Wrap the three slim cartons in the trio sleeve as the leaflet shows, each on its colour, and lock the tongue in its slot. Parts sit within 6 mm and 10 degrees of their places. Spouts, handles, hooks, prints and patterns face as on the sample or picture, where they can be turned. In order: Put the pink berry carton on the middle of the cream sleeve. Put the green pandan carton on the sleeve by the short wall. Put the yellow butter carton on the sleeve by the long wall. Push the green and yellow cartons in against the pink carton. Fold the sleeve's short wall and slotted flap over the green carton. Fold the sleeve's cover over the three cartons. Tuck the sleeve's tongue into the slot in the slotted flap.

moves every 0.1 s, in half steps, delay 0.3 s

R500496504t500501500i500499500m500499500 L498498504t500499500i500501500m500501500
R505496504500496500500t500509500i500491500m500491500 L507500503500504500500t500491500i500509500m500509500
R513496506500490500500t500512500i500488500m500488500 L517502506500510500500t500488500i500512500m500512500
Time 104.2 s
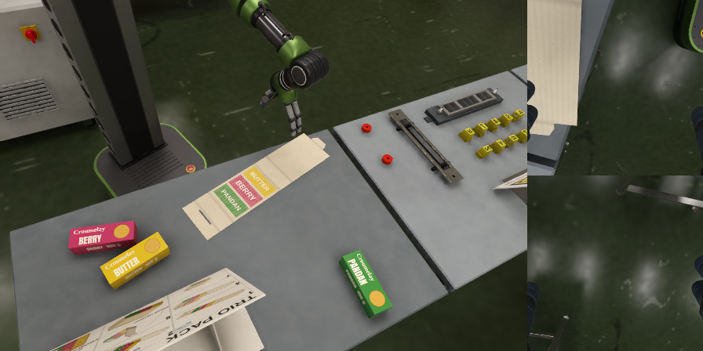C555 R334695326500600500567500426126t500425646i512574647m488574647e353606393 L528694438500600500433500574126t500575645i512426647m488426647e486608485

R529498509500476500500t500511500i500489500m500489500 L536502512496524498500t500489500i500511500m500511500
R545498512500460500500t500510499i500490499m500490499 L553500523494538495500t500489500i500511500m500511500
R562498518500444500500t500502500i500499500m500499500 L573496532491552491500t500498500i500502500m500502500
R575496520498434499500t500511501i500492501m500492501 L588494543488564488500t500489501i500508501m500508501
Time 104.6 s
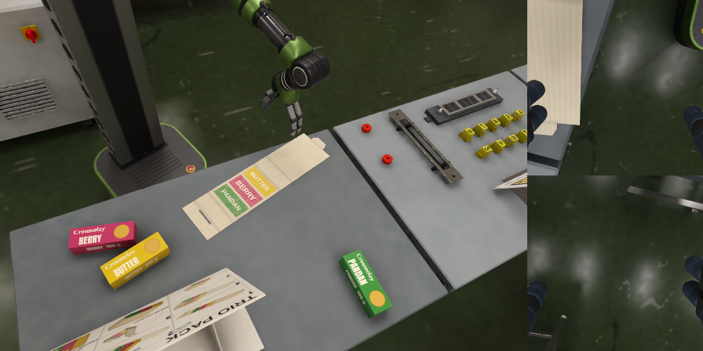C555 R335694326500600500569500428112t500435646i512564647m488564647e353607393 L530695438500600500435500576113t500566646i512436647m488436647e487606484

R583496521498426499500t500504500i500496500m500496500 L594492549487570485500t500496500i500504500m500504500
R586498520498424499500t500510501i500492501m500492501 L595490551487574481500
R587498521500422500500t500500499i500500499m500500499 L594488553489574477500t500499500
R586498520500422500500t500506500i500496500m500496500 L594486553490574475500t500488500i500508500m500508500
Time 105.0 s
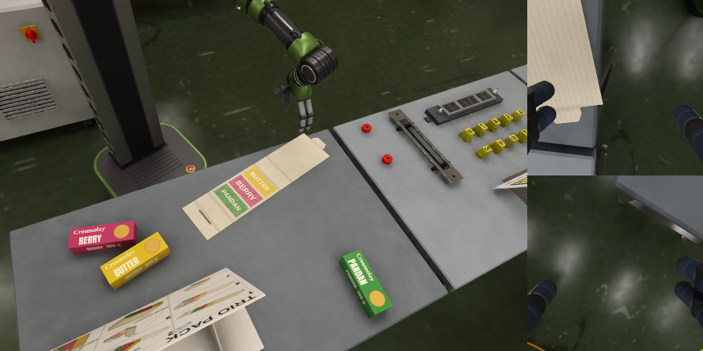C555 R345694328500600500589500454097t500443646i512557647m488557647e359615402 L543694442504600494462507592097t500557646i512443647m488443647e489606486

R587498521500422500500t500497499i500501499m500501499 L594484553491574472500t500501500i500499500m500499500
R586500520500424500500 L594484553492574470500t500494500i500505500m500505500
R587500521498424499500 L589486551494568471500t500506499i500497499m500497499
R586498520498424499500 L582488547494562471500
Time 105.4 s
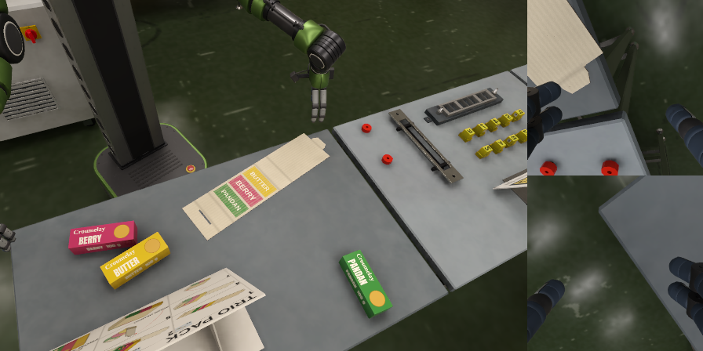C555 R360694331500600501600500499087t500449646i512552647m488552647e365622413 L559693450511598483506516598084t500550646i512449647m488449647e488613495

R586498518498422499500 L564490537496550476500
R586498518500422500500 L546490528496536480500i500498500m500498500
R586500518500422500500 L527492517498522486500
R586500518500422500500
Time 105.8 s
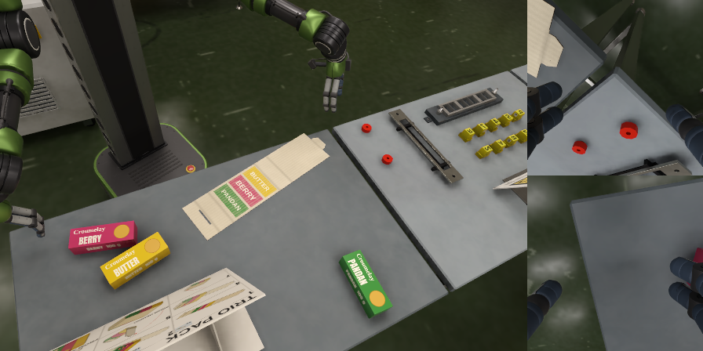C555 R375694334500600500590500543091t500445645i512554647m488554647e368627423 L575690458518595473546516587089t500554646i512447646m488447646e486618504

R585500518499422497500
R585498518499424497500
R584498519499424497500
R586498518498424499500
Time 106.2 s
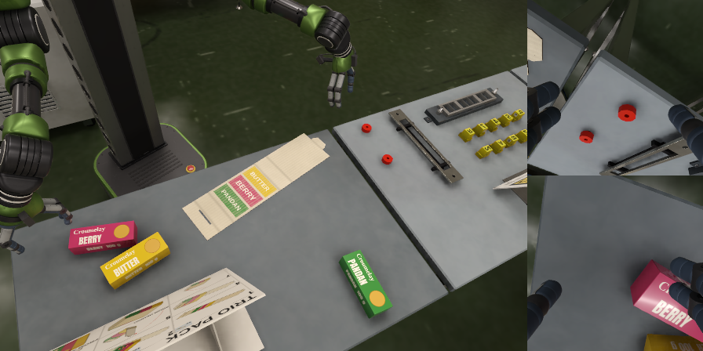C555 R390694336499600500562500579092t500445645i512554647m488554647e370629430 L580689461521593470558513580092t500555645i512446646m488446646e485620508

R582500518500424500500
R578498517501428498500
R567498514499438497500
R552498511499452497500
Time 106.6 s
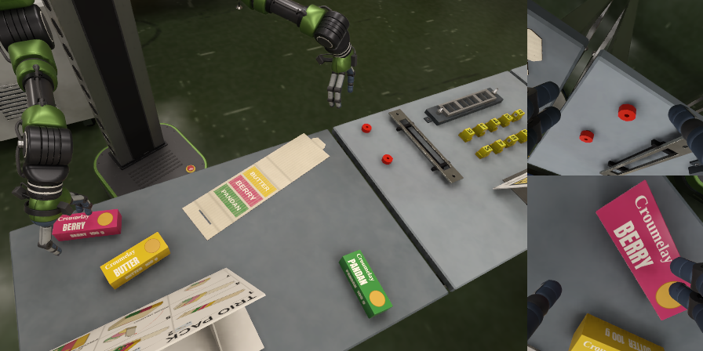C555 R407695340499600500515500599092t500445645i512554647m488554647e372631434 L580690461521593470558513580092t500555645i512446646m488446646e485620508

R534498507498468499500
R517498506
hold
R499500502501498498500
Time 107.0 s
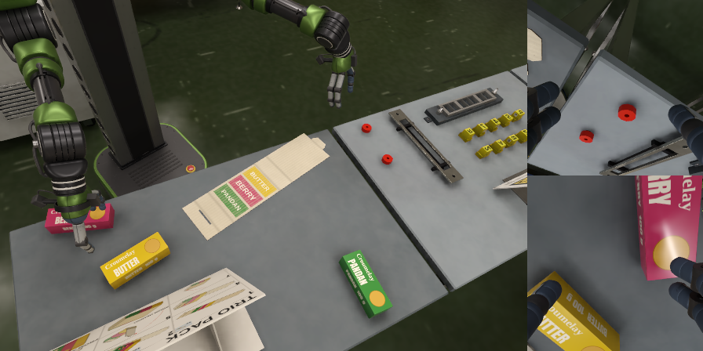C555 R417694341500600500484500599092t500445645i512554647m488554647e373631435 L580690461521593470558513580092t500555645i512446646m488446646e485620508

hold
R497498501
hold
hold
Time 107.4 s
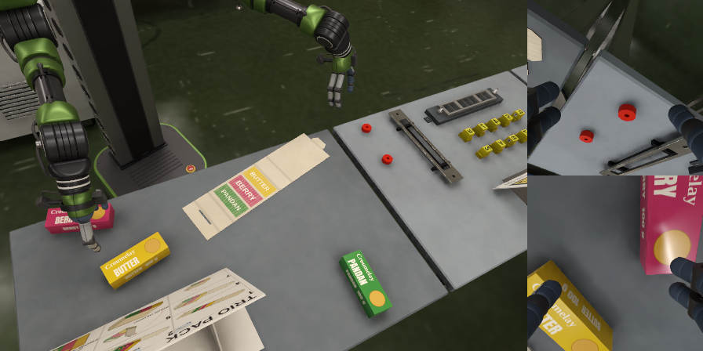C555 R418695342500600500481500598092t500445645i512554647m488554647e373631435 L580690461521593470558513580092t500555645i512446646m488446646e485620508

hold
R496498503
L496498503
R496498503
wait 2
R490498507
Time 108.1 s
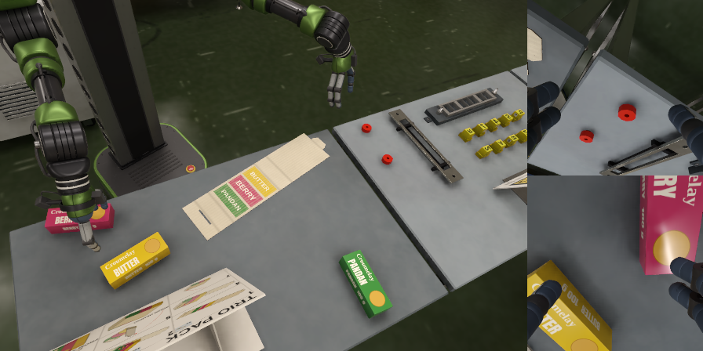C555 R418694342500600500481500598092t500445645i512554647m488554647e373631435 L580690461521593470558513580092t500555645i512446646m488446646e484620508

R478498514500502500500
R456500528
R437502541500504500500
R425504551500504500500
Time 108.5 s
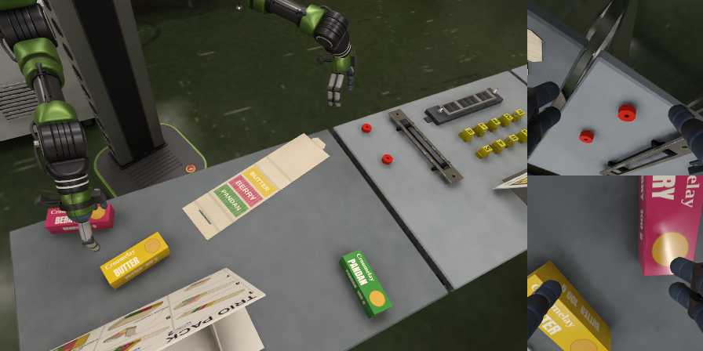C555 R417694342500600500481500598092t500445645i512554647m488554647e373631435 L580690461521593470558513580092t500555645i512446646m488446646e484620508

R425504551500506500500
R438502542
R456500528
R475500515
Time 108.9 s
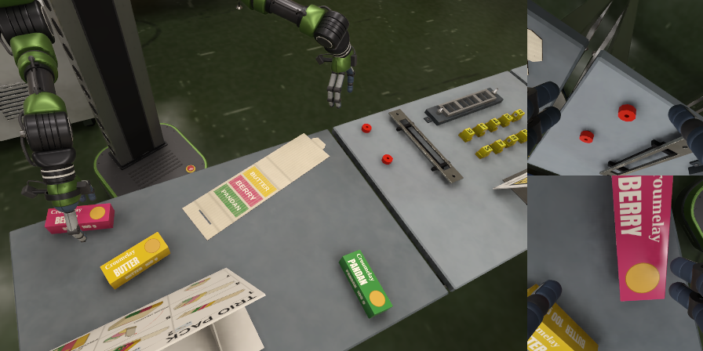C555 R407695349500600500483500599092t500445645i512554647m488554647e367633443 L580690461521593470558513580092t500555645i512446646m488446646e484620508

hold
hold
hold
hold
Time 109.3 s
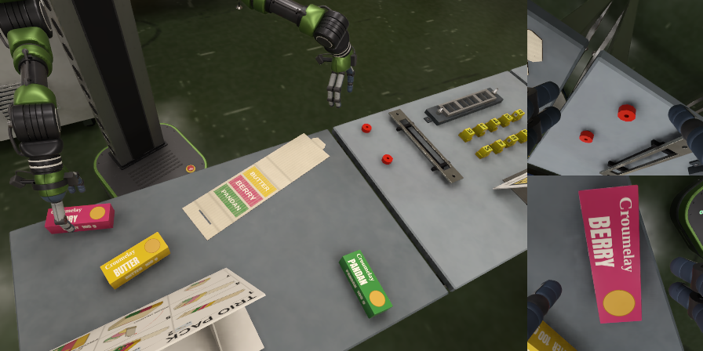C555 R400695354500600500484500599092t500445645i512554647m488554647e363634450 L580689461521593470558513580092t500555645i512446646m488446646e484620508

hold
R499504502t500509500i500491500m500491500
R499512502t500512500i500488500m500488500
R497528501t500512500i500488500m500488500
R497538501t500512500i500488500m500488500
R497548501t500512500i500488500m500488500
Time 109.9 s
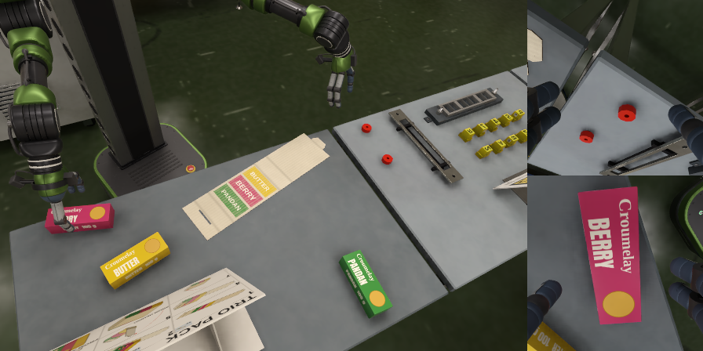C555 R400696354500600500484500599084t500449646i512550647m488550647e363634451 L579690461521593470558513580092t500555645i512446646m488446646e484620508

R499550502t500512500i500488500m500488500
R499542502t500512500i500488500m500488500
R497530501t500503500i500498500m500498500
R497518501t500505498i500496499m500496499
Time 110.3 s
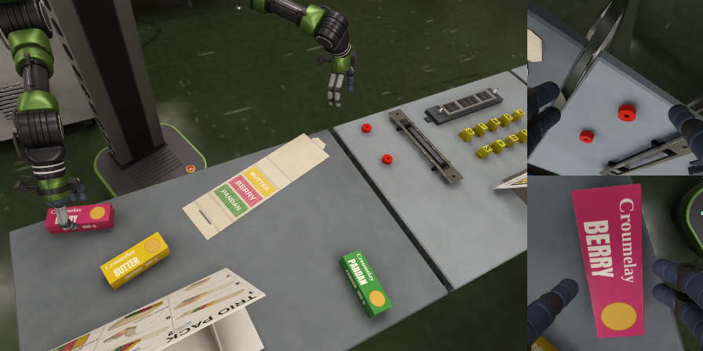C555 R400702354500600500484500599055t500464646i512536647m488536647e364634450 L580690461521593470558513580092t500555645i512446646m488446646e484620508

Rt500509497i500493498m500493498
R497508501
Rt500510498i500491498m500491498
Ri500491499m500491499
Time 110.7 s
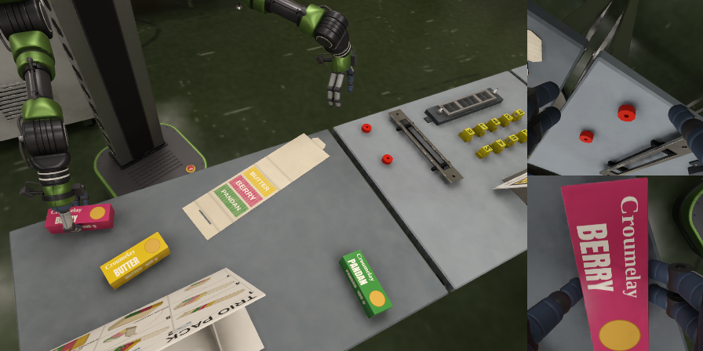C555 R400706354500600500484500599048t500467646i512532647m488532647e364634449 L579690461521593470558513580092t500555645i512446646m488446646e484620508

R498502504
R498494504
R498480504
R498458504
R502436505500502500500
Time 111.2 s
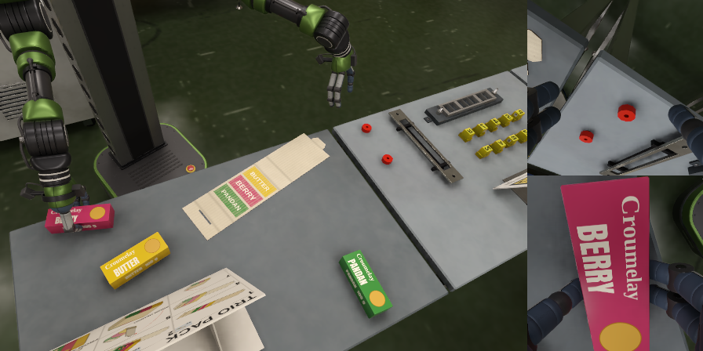C555 R400707353500600500484500599046t500469644i512532646m488532646e364634449 L580690461521593470558513580092t500555645i512446646m488446646e485620508

R510428520500504500500
R523430540500506500500
R545448570500508500500
R561466595500510500500
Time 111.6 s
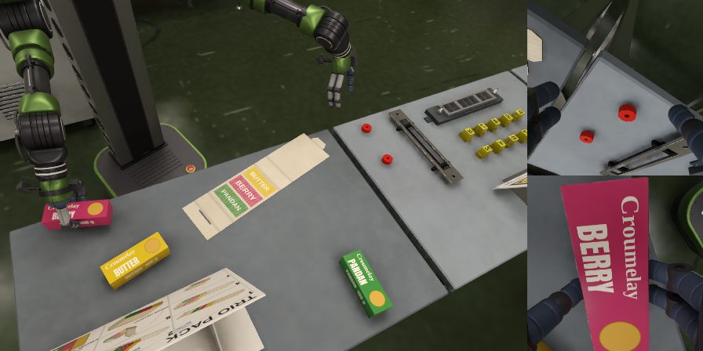C555 R400700354500600500485500599046t500468645i512532646m488532646e363634450 L580690461521593470558513580092t500555645i512446646m488446646e484620508

R576482615500514500500
R582492627500516500500
R585498630503518499500
R586498633503516499500
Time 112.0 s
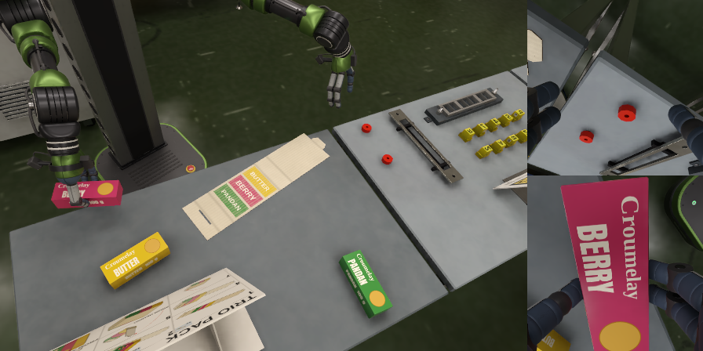C555 R408692366500600500490500599046t500468645i512532646m488532646e361635456 L579690461521593470558513580092t500555645i512446646m488446646e484620508

R587498631503516499500
R587498631501516498500
R587500631501518498500
R588500634503518499500
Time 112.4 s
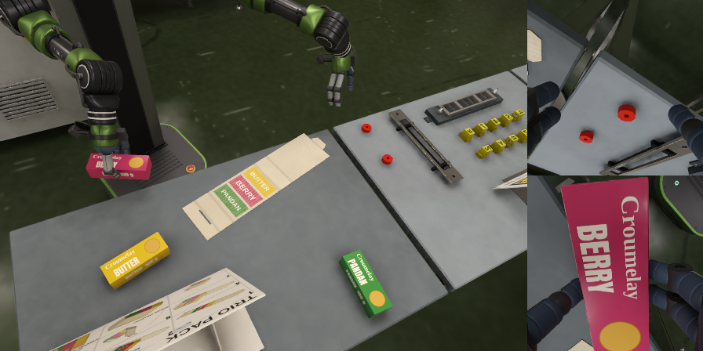C555 R425691390500600500501500600046t500468645i512532646m488532646e357635462 L580690461521593470558513580092t500555645i512446646m488446646e484620508

R588500634502516501500
R588498634502516501500
R588498634502516501500
R588498634503518499500
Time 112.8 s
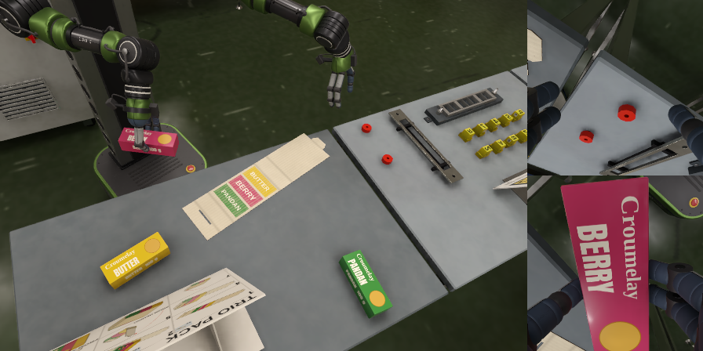C555 R438691410500600499510501599046t500468645i512532646m488532646e359635460 L580690461521593470558513580092t500555645i512446646m488446646e484620508

R588498634503518499500
R587498631503516499500
R581496624504514500500
R574496612504514502500
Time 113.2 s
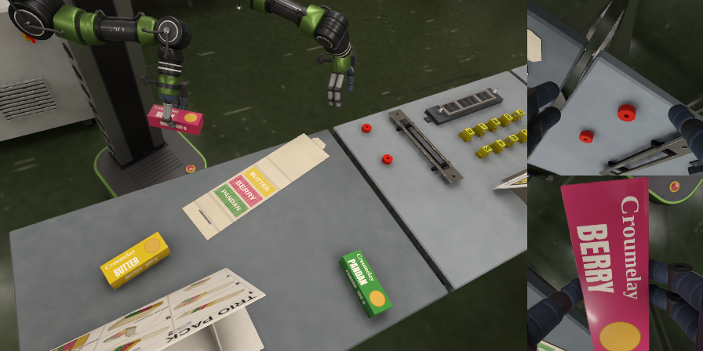C555 R453691432500600499520501598046t500468645i512532646m488532646e369635459 L580690461521593470558513580092t500555645i512446646m488446646e484620508

R558496589502512501500
R541498563
R521498536503504499500
R506498516503502499500
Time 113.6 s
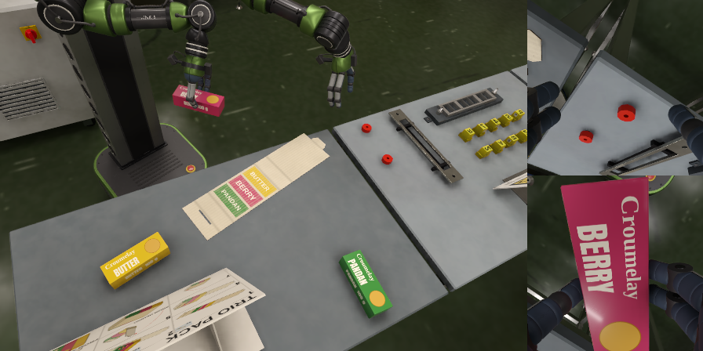C555 R467691453500600499529501596046t500468645i512532646m488532646e384632462 L580690461521593470558513580092t500555645i512446646m488446646e484620508

R498498504
hold
hold
hold
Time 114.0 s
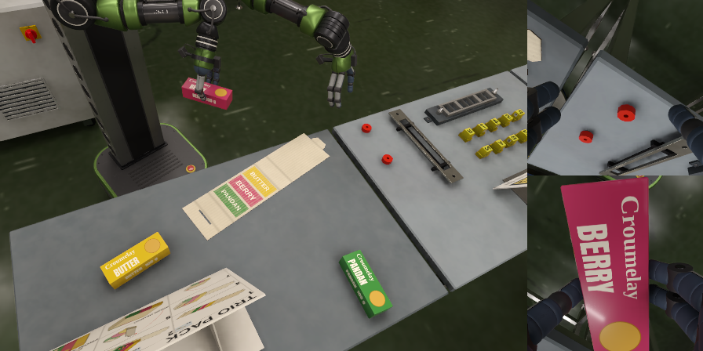C555 R472691459500600500531500595046t500468645i512532646m488532646e391629464 L580690461521593470558513580092t500555645i512446646m488446646e484620508

hold
hold
R496498498
hold
hold
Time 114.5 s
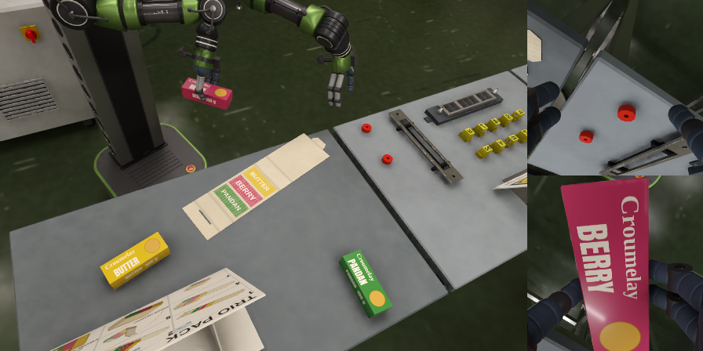C555 R472691459500600500531500595046t500468645i512532646m488532646e391629464 L580690461521593470558513580092t500555645i512446646m488446646e484620508

hold
hold
B504503495
B512508486
B522515476
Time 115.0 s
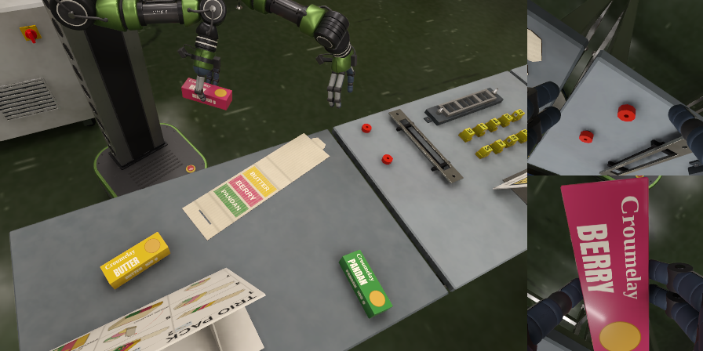C555 R472691458500600500531500595046t500468645i512532646m488532646e391629464 L580690461521593470558513580092t500555645i512446646m488446646e484620508

B531521466
B539526458
B546529450
B551532445
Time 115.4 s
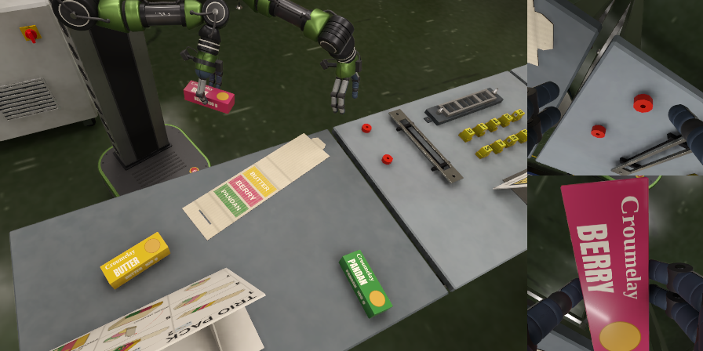C555 R475690453500600500536500593046t500468645i512532646m488532646e395629463 L583688451520593469562513577092t500555645i512446647m488446647e490620503

B555534440
B558536438
L494496499500500500500 B559536436
B558535437
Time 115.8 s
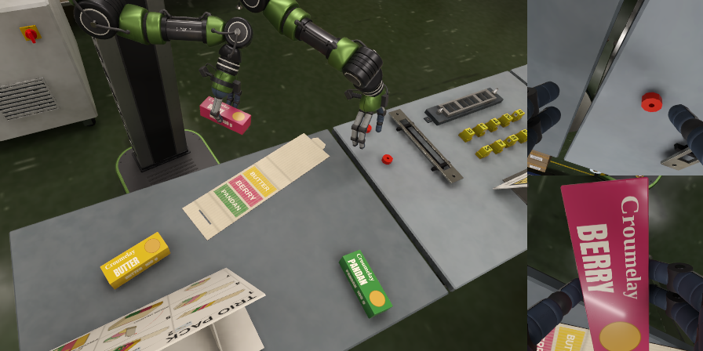C555 R489691433500600500549500587046t500468645i512532646m488532646e409629456 L595690415515593466573513567092t500555645i512446647m488446647e508620482

B555534440
B551532444
B545529450
B539525457
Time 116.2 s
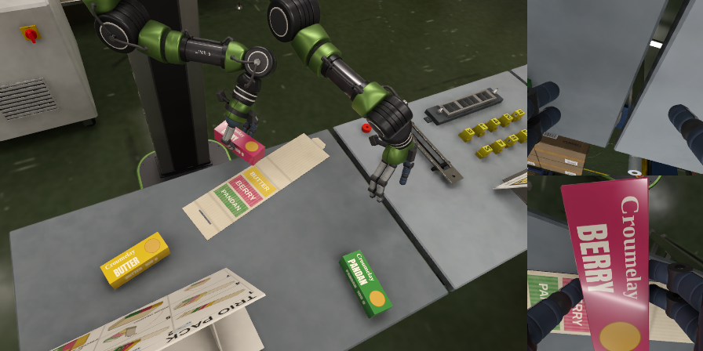C555 R501691404500600500566500575046t500468645i512532646m488532646e429629441 L601690364507593464585513551092t500555645i512446647m488446647e532620444

L495492506 B531521465
B523515474
B513509485
hold
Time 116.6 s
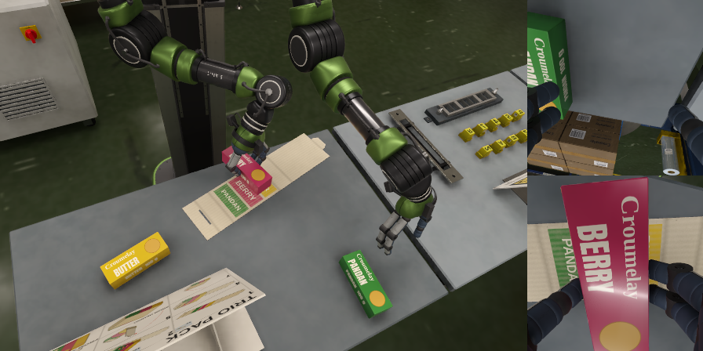C555 R505691384500600501575500566046t500468645i512532646m488532646e438630430 L599690331503593464591513540092t500555645i512446647m488446647e541621421

hold
hold
hold
hold
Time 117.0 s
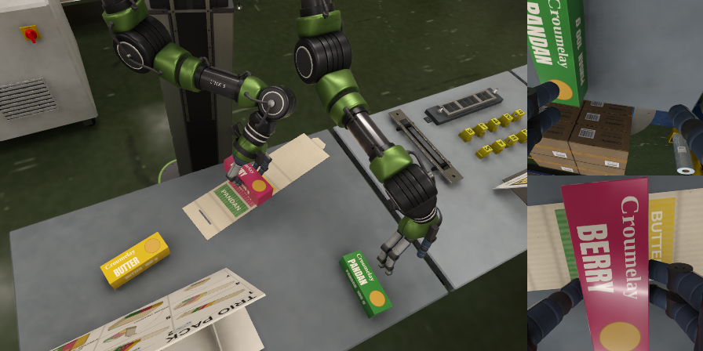C555 R505691380500600501577500564046t500468645i512532646m488532646e440630428 L598690325502593464592513537092t500555645i512446647m488446647e542621416

hold
hold
hold
hold
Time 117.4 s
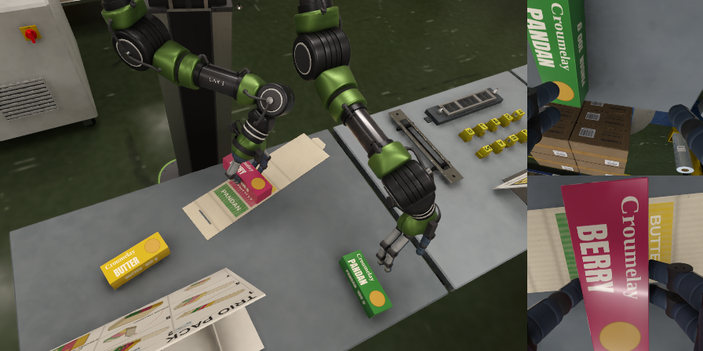C555 R505691381500600500577500564046t500468645i512532646m488532646e440629428 L598689326502593463592513537092t500555645i512446647m488446647e542620416

R493508510497500496500
R491522514495500496500
R492544516495498496500
R493560514495498496500
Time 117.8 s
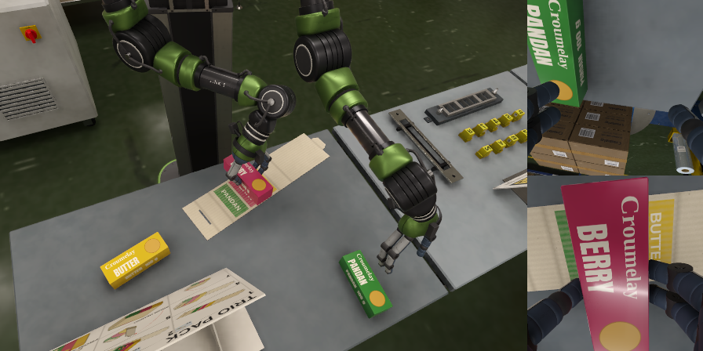C555 R505691381500600500577500564046t500468645i512532646m488532646e440629428 L598689325502593463592513537092t500555645i512446647m488446647e542620416

R496564509t500509499i500491498m500491498
R496556505
R496540503
R496528503
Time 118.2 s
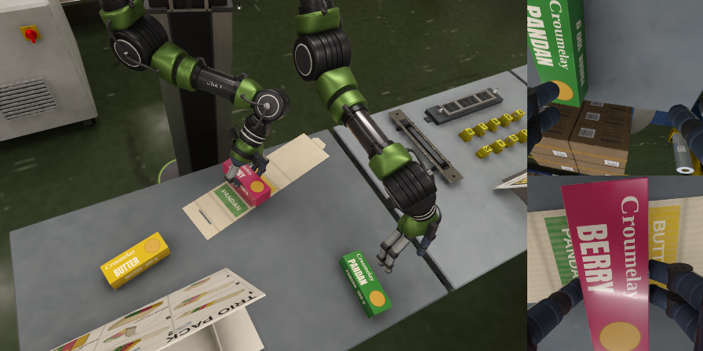C555 R504700383503600498576500565046t500468645i512532646m488531646e438630430 L598690325502593463592513537092t500555645i512446647m488446647e542620416

hold
hold
hold
Rt500507499i500494499m500494499 L491500496
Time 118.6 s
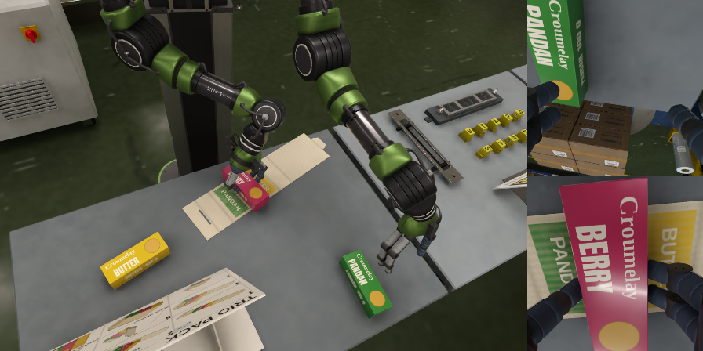C555 R504706383503600497576500565046t500468645i512531646m488531646e439630430 L598690325502593463592513537092t500555645i512446647m488446647e542620416

Rt500502500i500498500m500498500 L481504489497502501500
R497490501t500499500i500501500m500501500 L459512479496504500500
R497476501500502500500t500498500i500502500m500502500 L440520472493506501500
R496458498500506500500t500497500i500503500m500503500 L425524467492506498500
R493446497501512498500t500496500i500504500m500504500 L420524467491506496500
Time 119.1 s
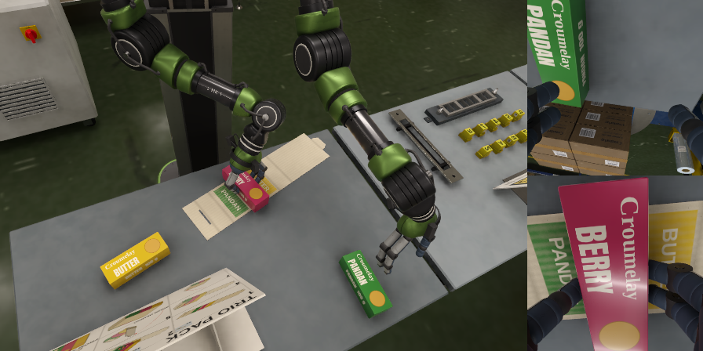C555 R504706383503600497576500565047t500468645i512531646m488531646e439630429 L597690325502593463592513537092t500555645i512446647m488446647e542620415

R485452491500524496500t500488500i500512500m500512500 L430518474492504494500
R476466485500538491500t500481500i500519500m500519500 L445512485492502494500
R470484475501552487500t500483500i500517500m500517500 L468506494
R466498469501564485500 L483502499
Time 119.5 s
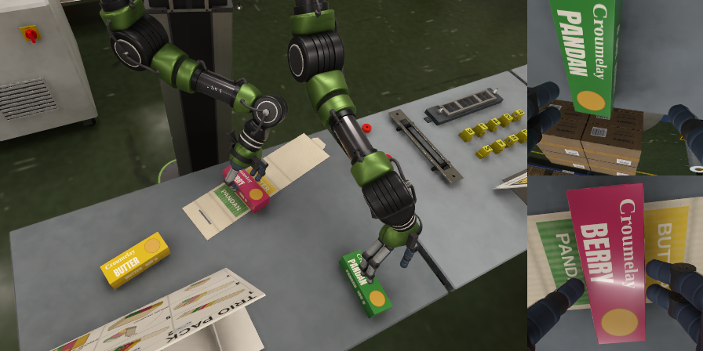C555 R504699382503600497579499562055t500463645i512535646m488535646e437630430 L585694318501591459593514533092t500555645i512446647m488446647e537621415

R464510468502572481500
R462516467502574481500
R462516467503574479500
R462516467503574479500
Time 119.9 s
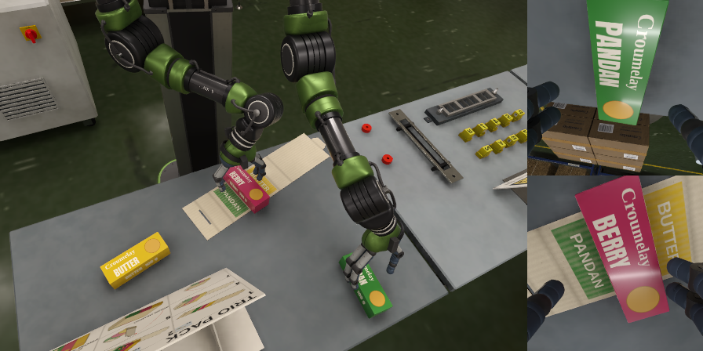C555 R500697379509600496592494539089t500446646i512552647m488552647e435631429 L580696317503590456594513532092t500555645i512446647m488446647e535622415

R464516468506574478500
R467514467508576479500
R466512469511576481500
R466510469512576484500
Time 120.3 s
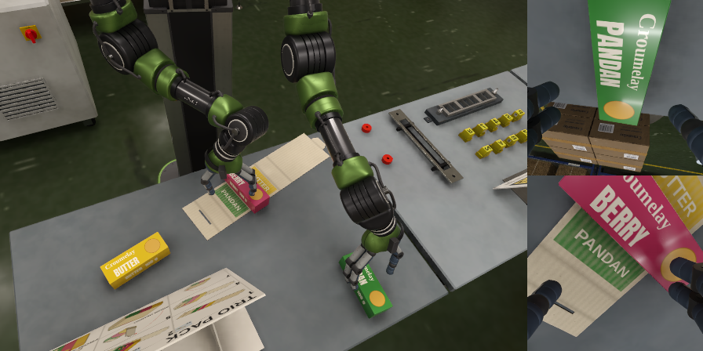C555 R494700372519598491598480491091t500445645i512553646m488553647e430632427 L580696317503590456594513532092t500555645i512446647m488446647e535622415

R465508470514574484500
R465506470516574485500
R467502471518574486500
R467498471519576487500
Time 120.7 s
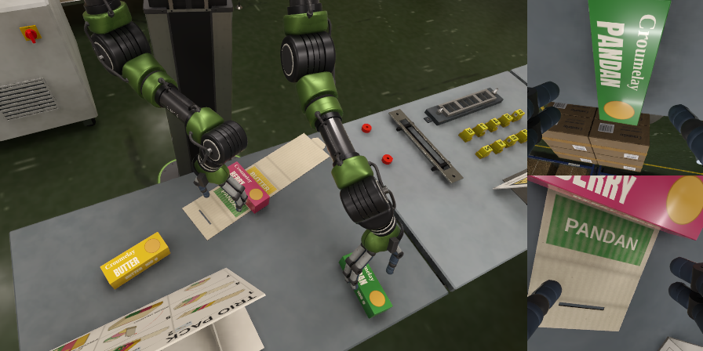C555 R488702366525596487581472449091t500445645i512553646m488553647e427632425 L580696317503590456594513532092t500555645i512446647m488446647e535622415

R466494473520574490500
R464492472522574490500
R464488472526574492500
R464486472527574495500
